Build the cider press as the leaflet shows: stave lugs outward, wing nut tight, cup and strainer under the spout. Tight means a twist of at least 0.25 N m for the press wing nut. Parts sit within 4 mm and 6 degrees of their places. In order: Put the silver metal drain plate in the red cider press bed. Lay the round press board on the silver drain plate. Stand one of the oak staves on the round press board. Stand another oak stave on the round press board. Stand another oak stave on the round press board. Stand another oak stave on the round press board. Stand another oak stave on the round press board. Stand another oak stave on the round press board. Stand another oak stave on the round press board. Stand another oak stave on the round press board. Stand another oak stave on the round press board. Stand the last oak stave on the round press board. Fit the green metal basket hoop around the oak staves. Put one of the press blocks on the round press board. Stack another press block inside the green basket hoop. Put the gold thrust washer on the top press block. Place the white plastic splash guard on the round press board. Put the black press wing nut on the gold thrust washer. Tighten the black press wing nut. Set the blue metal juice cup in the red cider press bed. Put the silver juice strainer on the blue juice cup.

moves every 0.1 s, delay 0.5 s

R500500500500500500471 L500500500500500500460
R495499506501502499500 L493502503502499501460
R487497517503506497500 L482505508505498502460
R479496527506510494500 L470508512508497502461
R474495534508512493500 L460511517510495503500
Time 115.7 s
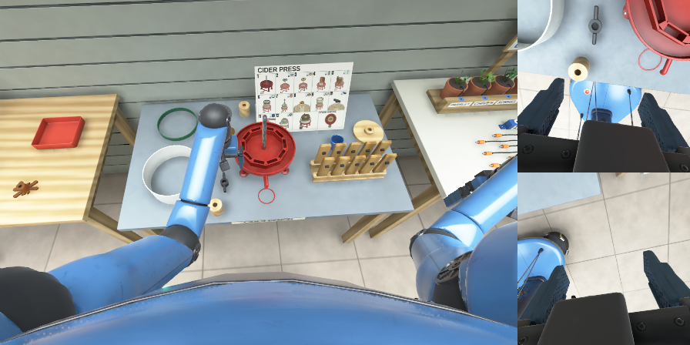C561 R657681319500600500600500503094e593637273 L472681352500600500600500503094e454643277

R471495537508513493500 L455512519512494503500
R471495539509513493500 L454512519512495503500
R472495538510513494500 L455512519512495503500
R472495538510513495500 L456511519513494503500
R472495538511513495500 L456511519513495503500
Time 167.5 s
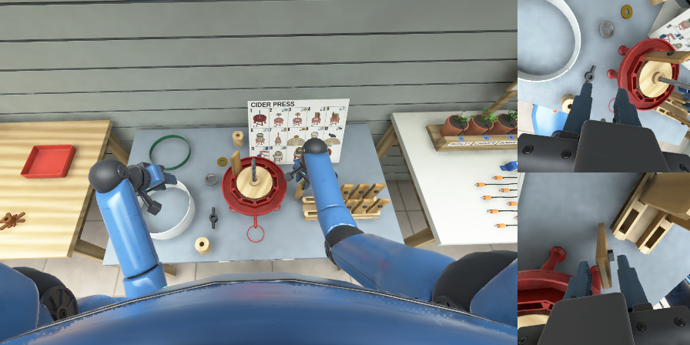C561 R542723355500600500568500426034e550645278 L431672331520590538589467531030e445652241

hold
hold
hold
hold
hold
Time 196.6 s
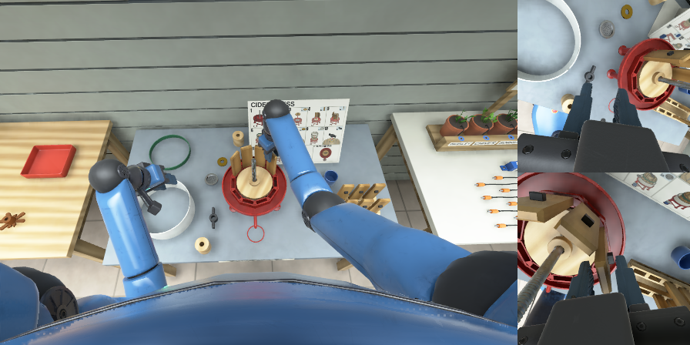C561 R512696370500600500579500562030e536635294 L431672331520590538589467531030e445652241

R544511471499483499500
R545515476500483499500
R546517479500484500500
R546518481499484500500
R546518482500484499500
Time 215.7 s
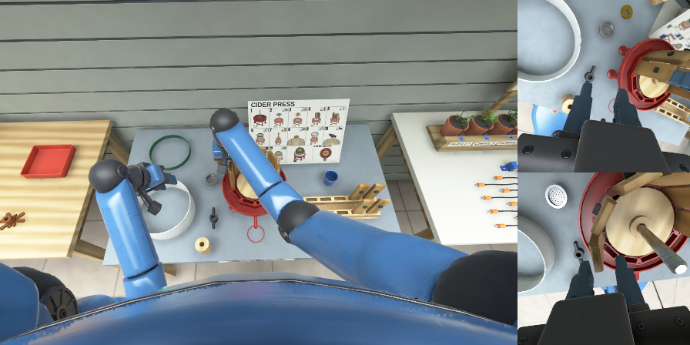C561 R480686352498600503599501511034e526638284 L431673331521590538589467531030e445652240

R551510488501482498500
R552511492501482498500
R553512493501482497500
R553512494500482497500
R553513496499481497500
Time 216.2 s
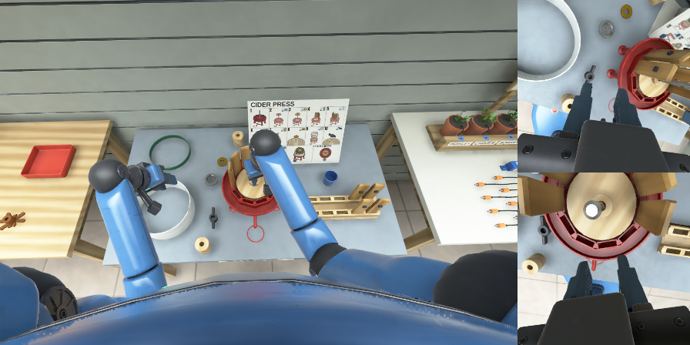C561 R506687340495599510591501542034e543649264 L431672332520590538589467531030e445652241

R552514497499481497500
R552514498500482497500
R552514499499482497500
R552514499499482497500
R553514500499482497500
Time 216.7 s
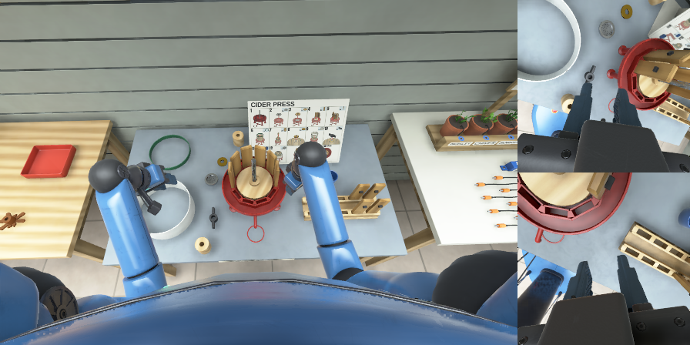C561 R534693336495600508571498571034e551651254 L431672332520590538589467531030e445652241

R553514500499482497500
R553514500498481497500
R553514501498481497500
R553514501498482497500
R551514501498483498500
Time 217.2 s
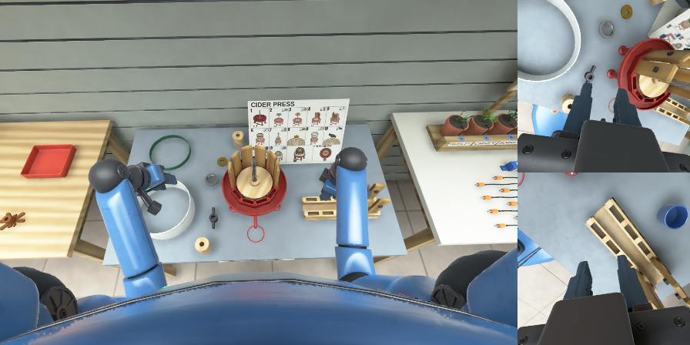C561 R563701335496600505542497591034e554651253 L431672331520590538589467531030e445652241

R544512501499485498500
R535509500499488498500
R519504500499493499500
R506500501
hold
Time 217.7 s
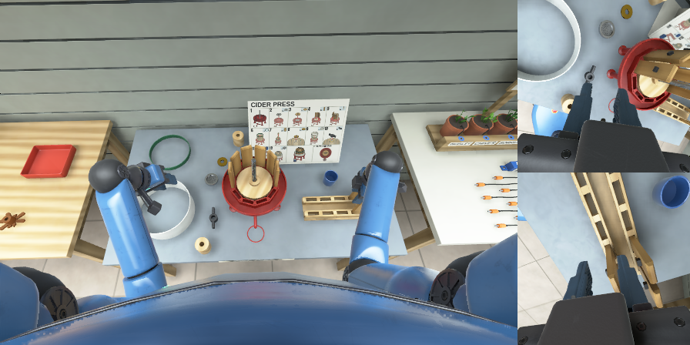C561 R591709335498600501508499600034e560650262 L431672331520590538589467531030e445652241

hold
R500500500
R500502500
R500510500
R499518500
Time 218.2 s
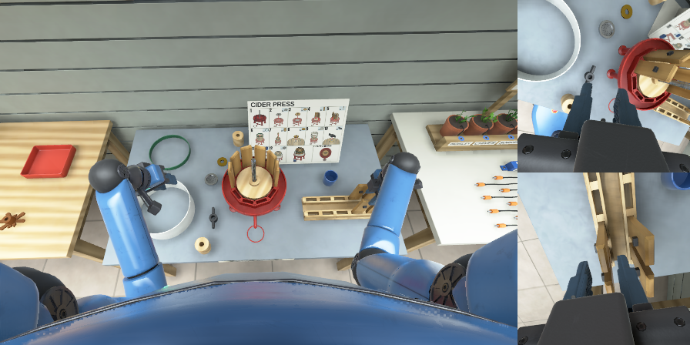C561 R601711336499600500497500600034e564648265 L431672331520590538589467531030e445652241

R499522499
R499521499501499499500
R499512500
R499503500500500500500
R500500500
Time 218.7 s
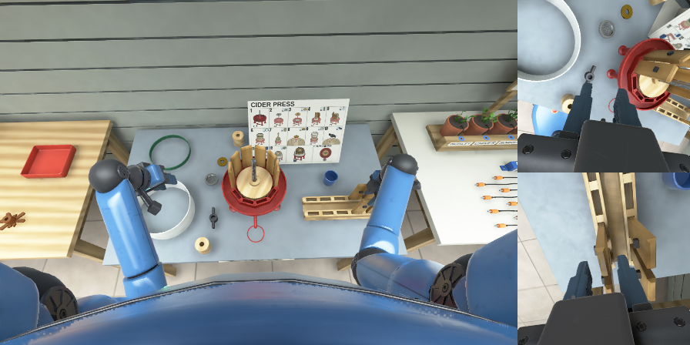C561 R601716336500600500497500600034e564648265 L431672331520590538589467531030e445652241

R500500500500500500466
hold
hold
hold
hold
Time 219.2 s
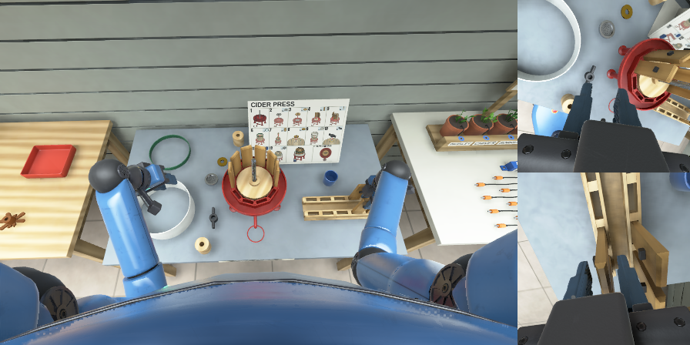C561 R600722336500600500496500600034e564648266 L431672331520590538589467531030e445652241

hold
hold
hold
hold
hold
R500486500
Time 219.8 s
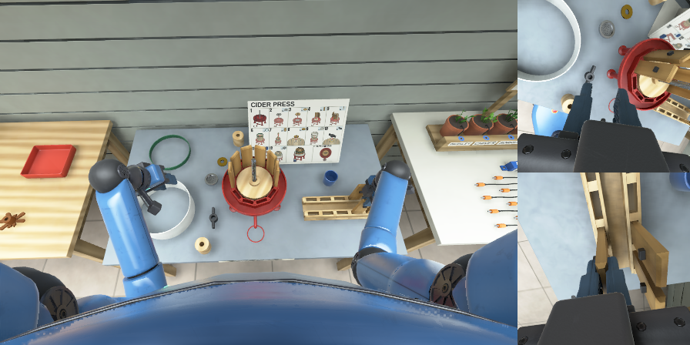C561 R600722336500600500496500600011e564648266 L431672331520590538589467531030e445652241

R499471500
R491463500500502500500
R480462500501505500500
R466469501501507501500
R455478502501509501500
R450482502502511501500
R449483502502511501500
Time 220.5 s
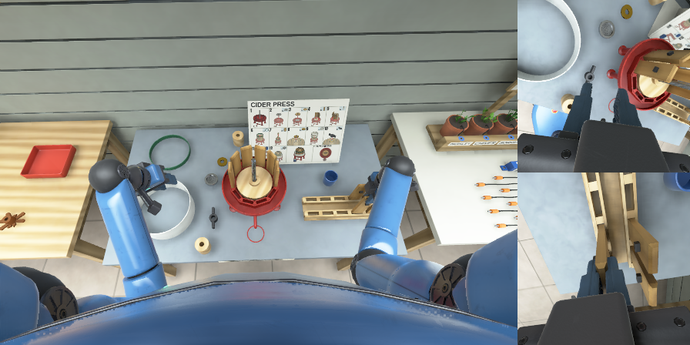C561 R599711336500600501497499600011e563649264 L431672331520590538589467531030e445652241

R449483502502511501500
R449484502501511502500
R449485503501511502500
R449487503501511502500
R448488503501512501500
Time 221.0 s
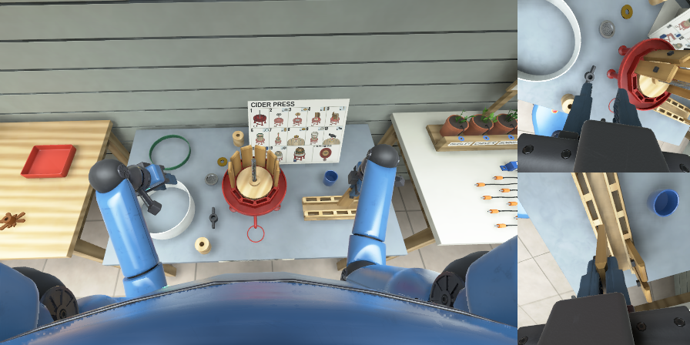C561 R576698337500600504515496599011e556651257 L431672331520590538589467531030e445652241

R448489504500512501500
R447491505500511502500
R447492505499511502500
R448493504499512501500
R447493505499512501500
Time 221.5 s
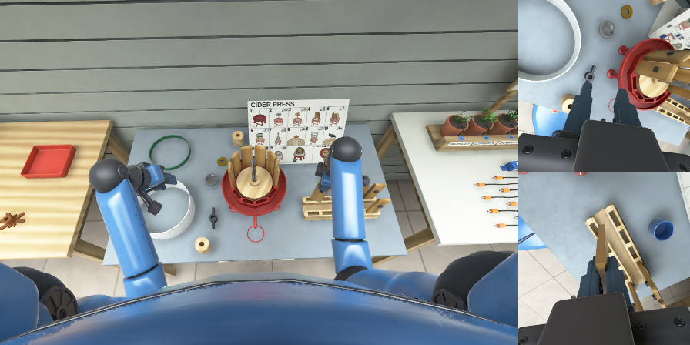C561 R548690338500600506536494593011e552651257 L431672331520590538589467531030e445652241

R447494505499512501500
R447495505498512501500
R447496505498512501500
R447497505499512501500
R448497505499512500500
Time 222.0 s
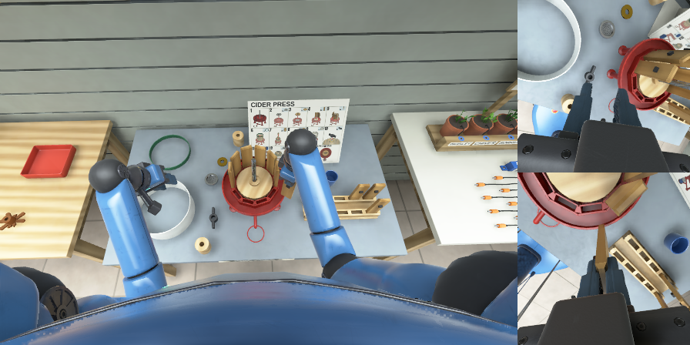C561 R519686340500600505555496583011e545649265 L431672331520590538589467531030e445652241

R450498505498511500500
R460505504498508501500
R474511503499506501500
R488509501
hold
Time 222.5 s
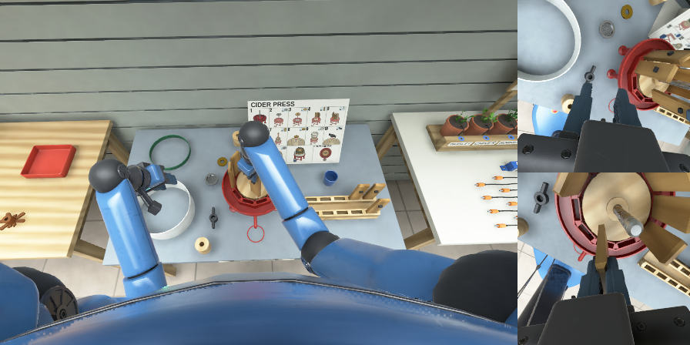C561 R491684343501600502573498569011e532643276 L431672331520590538589467531030e445652241

hold
R501499500
R500501500
R500508501
R500516501
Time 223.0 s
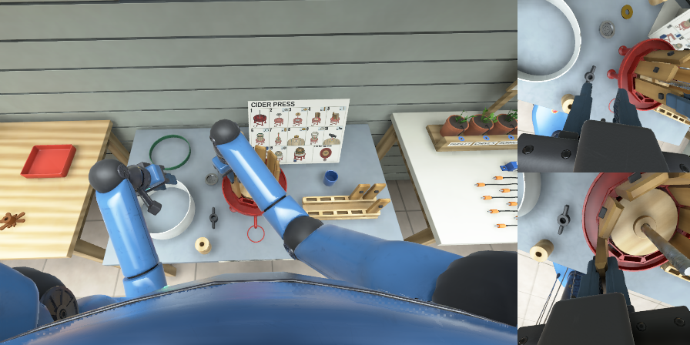C561 R478687344500600500579500562011e525639281 L431672331520590538589467531030e445652241

R501520500
R501519500
R501511500
hold
hold
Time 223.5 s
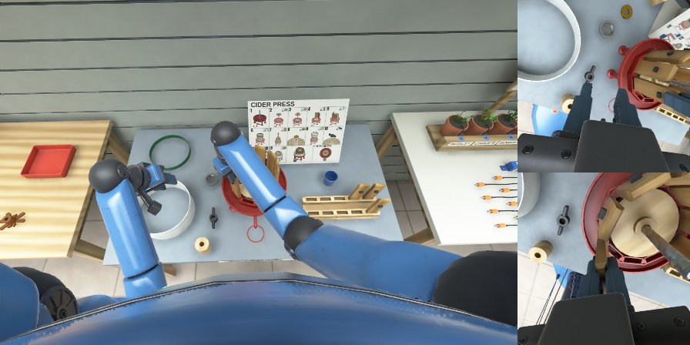C561 R478691344500600500579500562011e526639281 L431672331520590538589467531030e445652241

R500500500500500500519
hold
hold
hold
hold
hold
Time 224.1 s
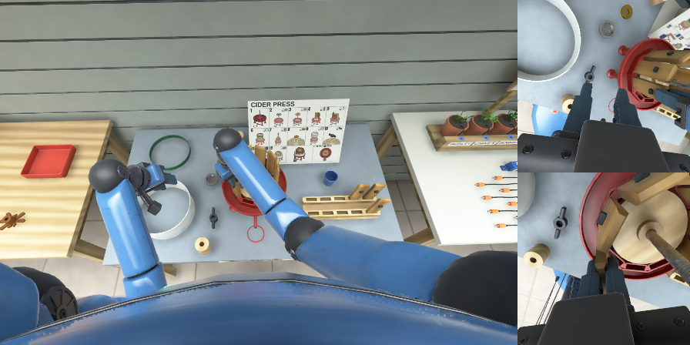C561 R478696344500600500579500562011e526640280 L431672331520590538589467531030e445652241

hold
hold
hold
hold
hold
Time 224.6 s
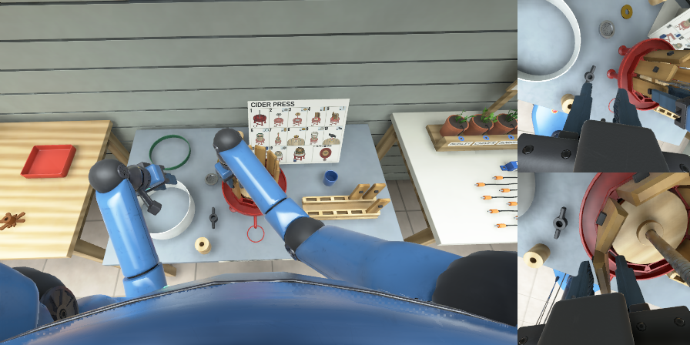C561 R478696345500600500579500562030e526640280 L431672331520590538589467531030e445652241

hold
hold
R500485500
R503472499501499500504
R519473498502494500500
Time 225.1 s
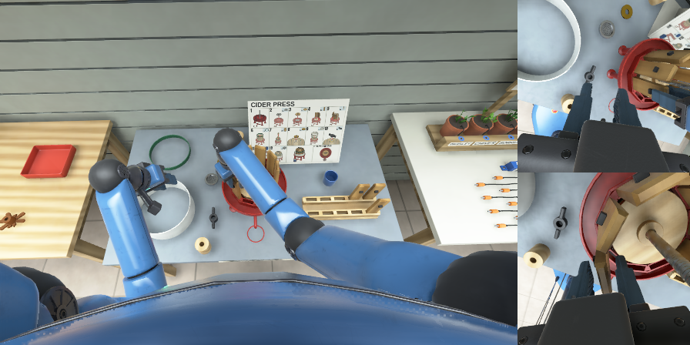C561 R478696344500600500579500562030e526640280 L431672331520590538589467531030e445652241

R538482496503488501500
R550490496505485502500
R555497496505484501500
R555503498503485500500
R555507500502487499500
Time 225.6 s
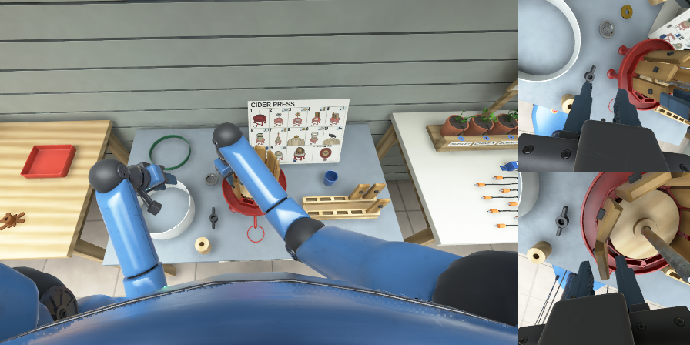C561 R482688344500600502576499565034e528641279 L431672331520590538589467531030e445652241

R554510502501489499500
R553512503500490498500
R554513503499491498500
R554513503499492498500
R554514504499493498500
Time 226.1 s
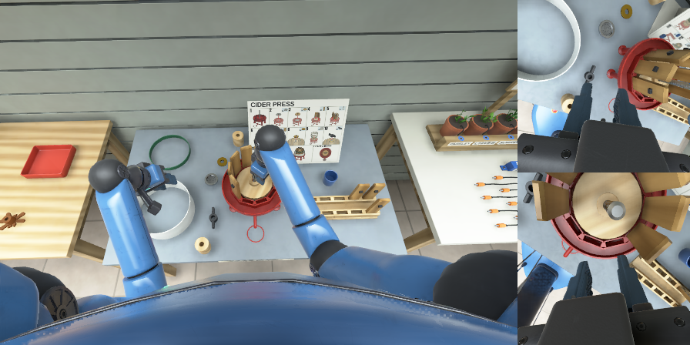C561 R510686343496600508556496583034e542648268 L431672332520590538589467531030e445652241

R553515504498493498500
R552515504498492498500
R552515505498492498500
R553515505498492498500
R553515505499491498500
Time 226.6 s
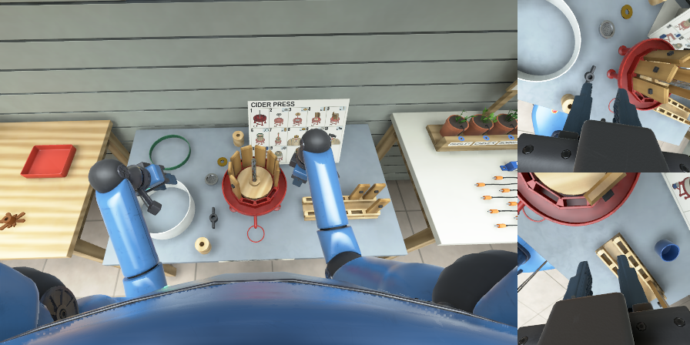C561 R539693345497600506541496591034e550649264 L431672331520590538589467531030e445652241

R553515505499490498500
R553516505499489498500
R553516506499487499500
R551515506499486499500
R544513505500487499500
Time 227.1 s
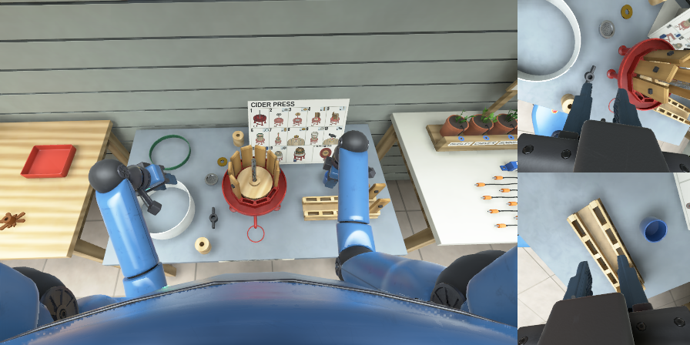C561 R568701348498600502526498597034e557648268 L431672331520590538589467531030e445652241

R535510504500489499500
R520505502500493499500
hold
hold
hold
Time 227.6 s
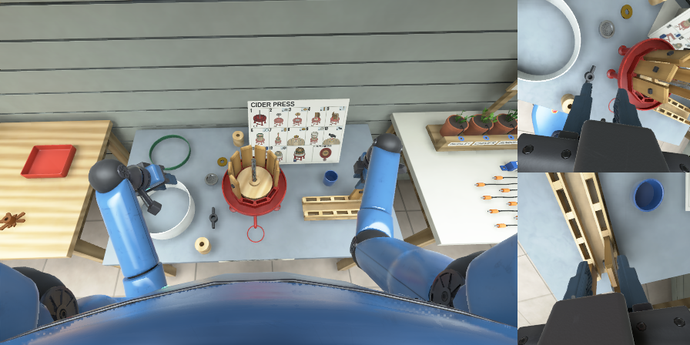C561 R595710350499600500503500600034e566645276 L431672331520590538589467531030e445652241

hold
hold
R500510500
R499520500
R498523500
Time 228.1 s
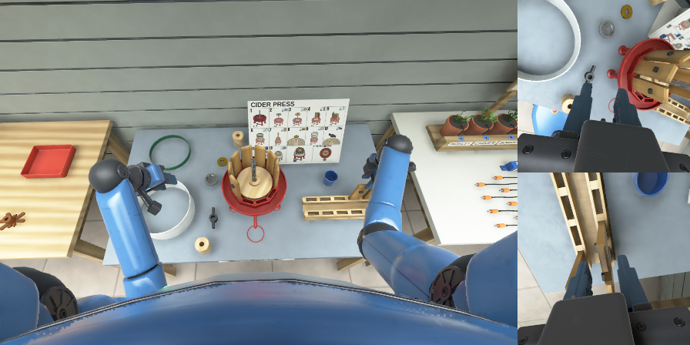C561 R600711351500600500496500600034e568643279 L431672332520590538589467531030e445652241

R499520500
R500512500
R500504500
hold
R500499499500500499466
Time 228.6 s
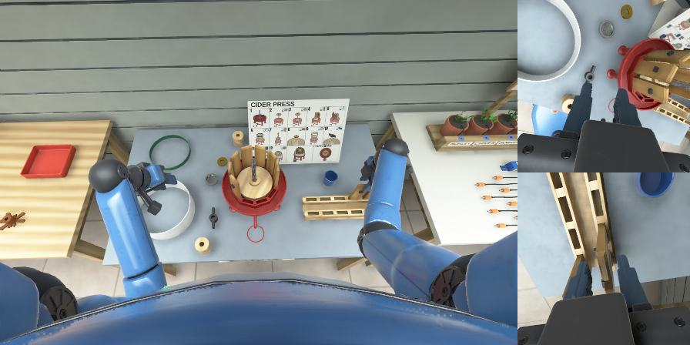C561 R600717351500600500496500600034e568643279 L431672331520590538589467531030e445652241

hold
R499500500500500500500
hold
R500500500
hold
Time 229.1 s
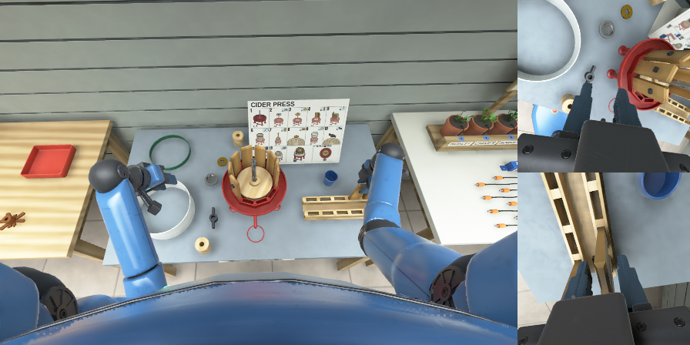C561 R600722351500600500496500600034e569642280 L431672331520590538589467531030e445652241

hold
hold
hold
hold
R500486500
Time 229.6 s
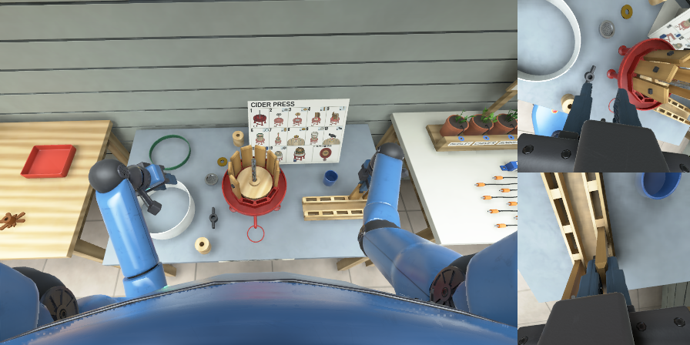C561 R600722351500600500496500600011e569643280 L431672331520590538589467531030e445652241

R498472500
R490463499501501500500
R479462497501502501500
R465471495501503501500
R454481495501504501500
R449485494501504501500
R449485494502504501500
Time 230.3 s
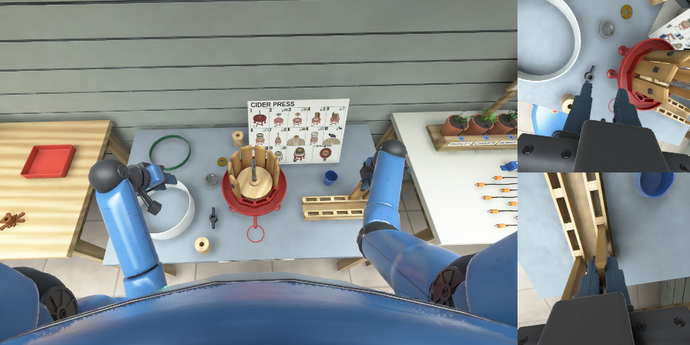C561 R599714351500600500497500600011e567644277 L431672331520590538589467531030e445652240

R449486494502504501500
R449486494502504502500
R449486494501505502500
R449486494501505502500
R449487494501504501500
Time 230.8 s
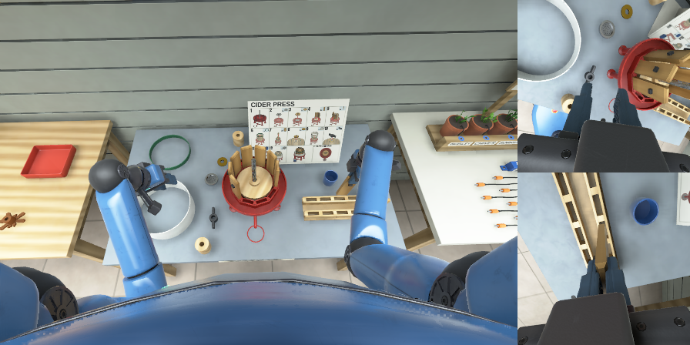C561 R577700348500600503503497600011e558648268 L431672331520590538589467531030e445652241

R448488494501504501500
R448488494501504501500
R448488494500504501500
R448489494499504501500
R448491494499504501500
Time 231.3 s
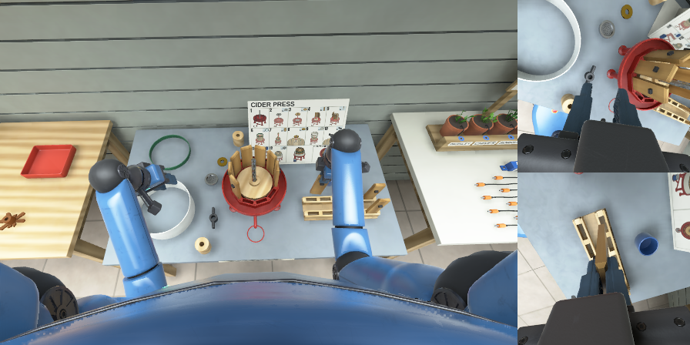C561 R552693346498600507511494599011e553650263 L431672332520590538589467531030e445652241

R448492493498504501500
R447493493498504500500
R448495493497504499500
R450497493496504499500
R461504494496503500500
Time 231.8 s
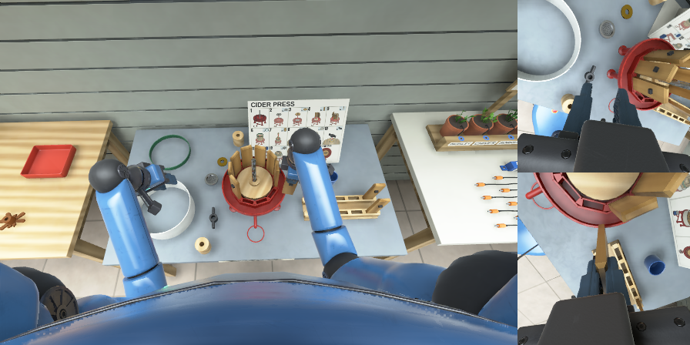C561 R521686342498600507519493598011e545649265 L431672332520590538589467531030e445652241

R474511496497502500500
R488509498
R497503499
hold
hold
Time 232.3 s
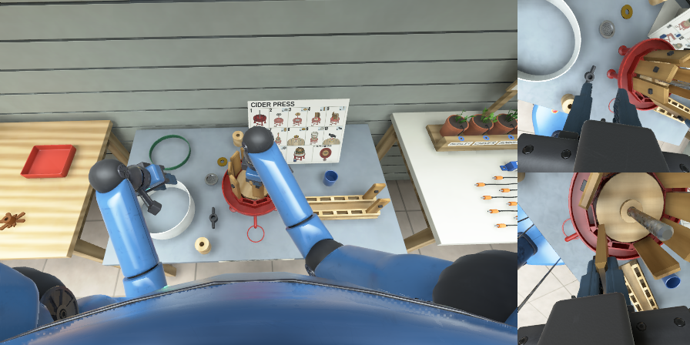C561 R494684338500600502527498596011e535645272 L431672331520590538589467531030e445652241

R500508500
R499517500
R500520500
R500519499
R500511499
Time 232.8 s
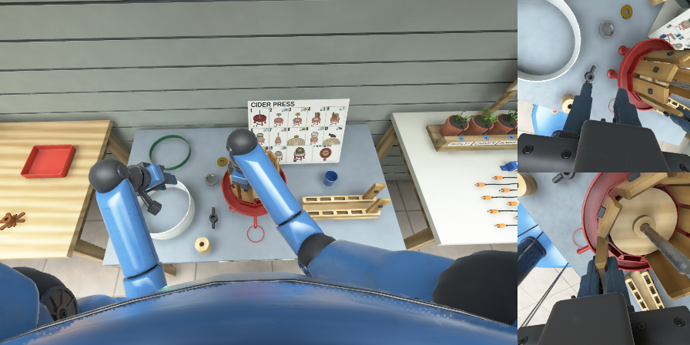C561 R489687337500600500528500596011e533645272 L431672331520590538589467531030e445652241

hold
hold
hold
R500500500500499501519
hold
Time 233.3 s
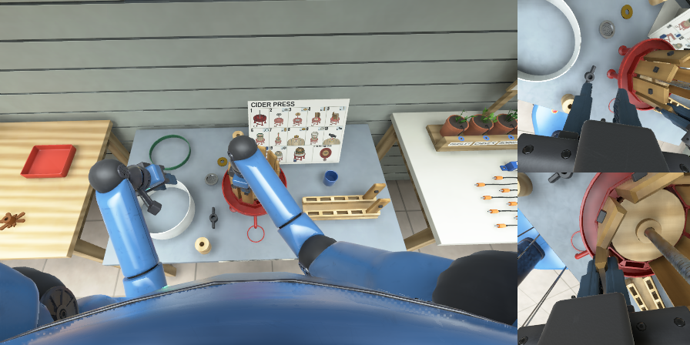C561 R489696337501600500528500596011e534645271 L431672331520590538589467531030e445652241

R501500500500500500500
R500499500
hold
hold
R500500500
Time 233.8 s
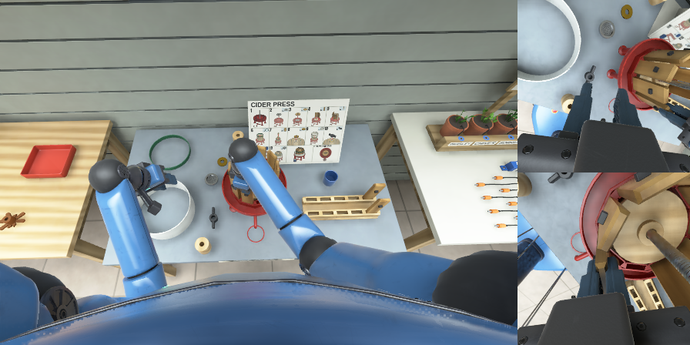C561 R489696337500600500527500596011e534645271 L431672331520590538589467531030e445652241

hold
hold
hold
hold
R500486500
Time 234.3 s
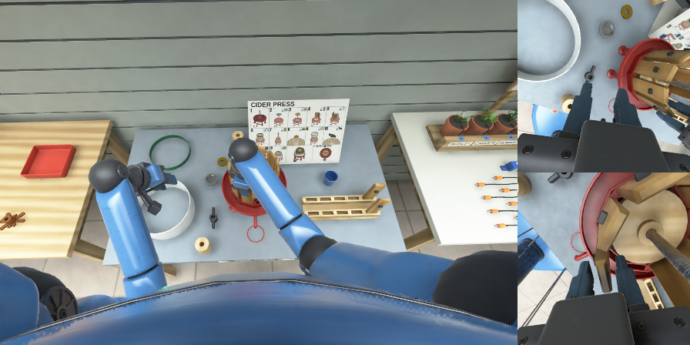C561 R489696337500600500527500596030e534645271 L431672331520590538589467531030e445652241

R503474500
R517475499501498500500
R534484497501496500504
R546494496501495500500
R551502497501495500500
R552507498500495500500
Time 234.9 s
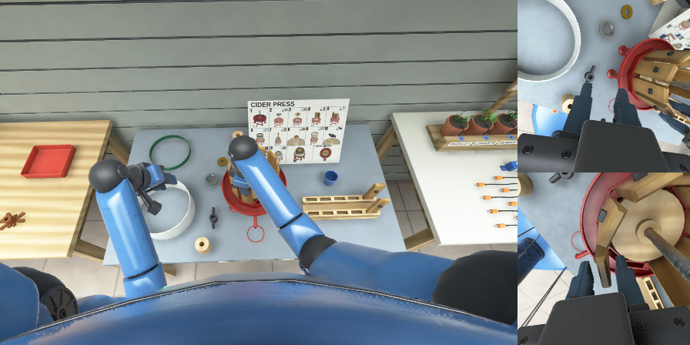C561 R489690337500600500527500596030e534645272 L431672331520590538589467531030e445652241

R550509499500496500500
R550510500500496500500
R550511500500496499500
R550511500500497499500
R551511500500497499500
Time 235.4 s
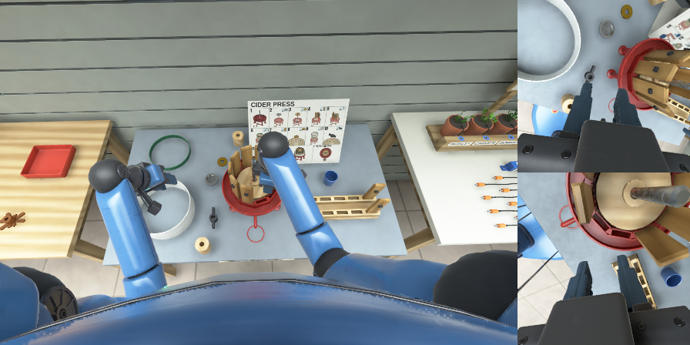C561 R513688336499600502519498598034e544649264 L431672332520590538589467531030e445652241

R551511499500497499500
R551512500500497499500
R551512500500497499500
R550512500500497499500
R550512500500497499500
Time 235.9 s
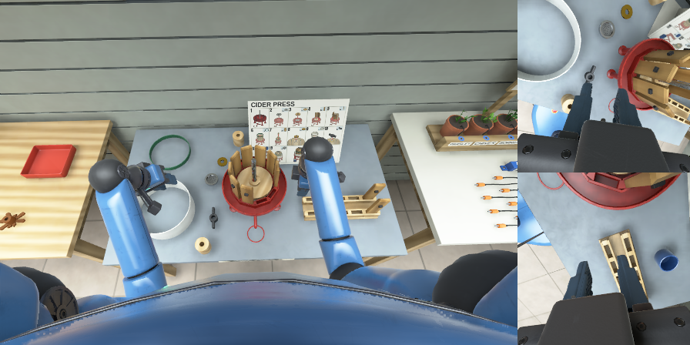C561 R541694336498600502512499599034e551651257 L431672331520590538589467531030e445652241

R551512501499497499500
R551512501499497499500
R551512501500497499500
R551512501500497498500
R551511501500497498500
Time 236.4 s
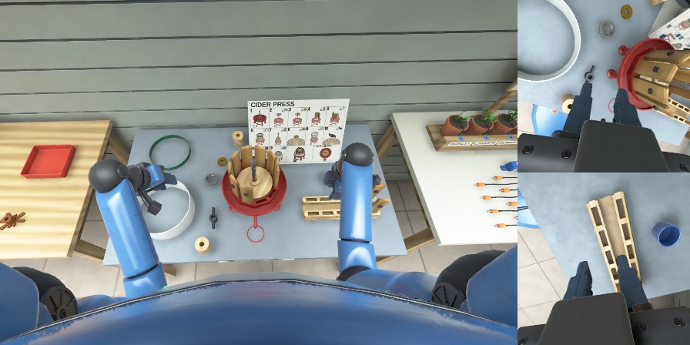C561 R568700335498600501506499600034e555651257 L431672331520590538589467531030e445652241

R550511501500497499500
R549511500500498499500
R543510500500498499500
R533507501500498499500
R518503501
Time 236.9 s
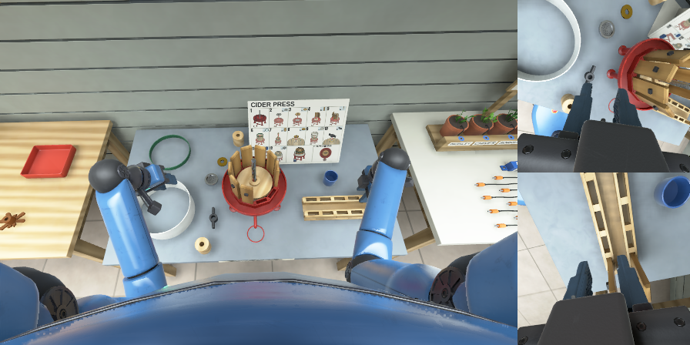C561 R593706336499600500501500600034e560650262 L431672331520590538589467531030e445652241

hold
R500500500
hold
R499501500
R499509500
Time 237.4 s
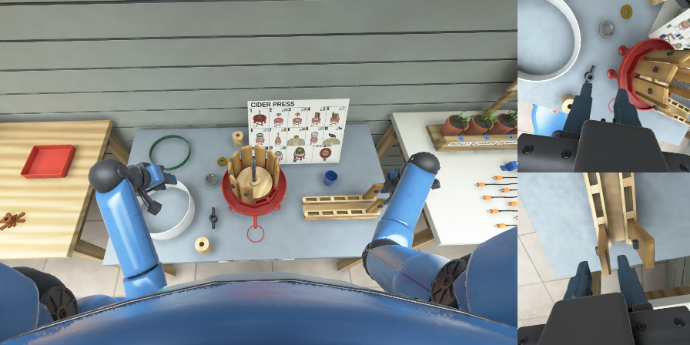C561 R615711336499600500497500600034e570646270 L431672331520590538589467531030e445652241

R499519500499500500500
R499523500
R499521501
R500512501
R500503500
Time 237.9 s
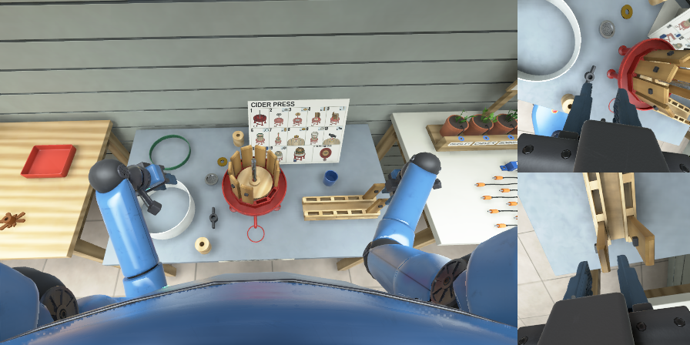C561 R616713336500600500497500600034e571646270 L431672332520590538589467531030e445652241

hold
R499499499500499500466
hold
R500500500
hold
